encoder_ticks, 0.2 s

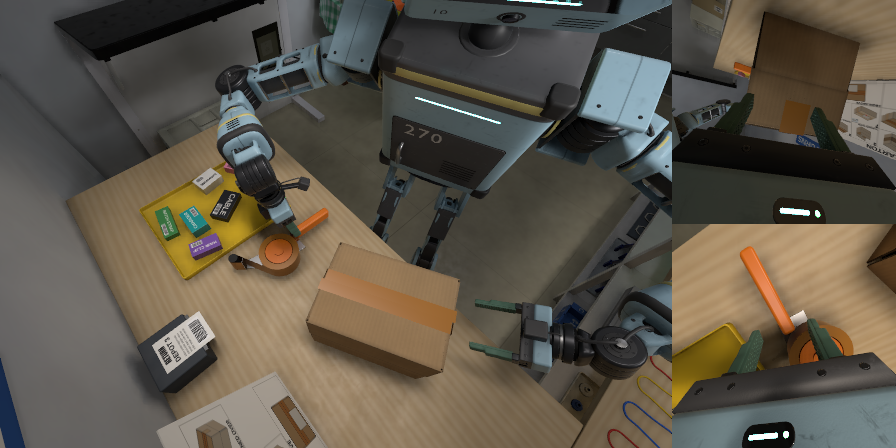R joints 65 65 -55 119 85 -88 -94, 372 -287 83, -13 22 -97, 62 78 9, 63. L joints 84 71 -86 107 -33 44 94, 440 212 149, 10 -90 -42, 99 11 -1, 80. Torso joints 464. Base. Camera 702 12 782, -47 -23 -85, -45 89 0
2782,2783,1421,3400,3017,1045,977,63,3008,2851,1072,3263,1668,2547,3113,80,464,0,0,2048

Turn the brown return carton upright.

2750,2857,1477,3418,2986,1181,1087,63,3010,2844,1074,3252,1668,2551,3114,80,464,0,0,2048
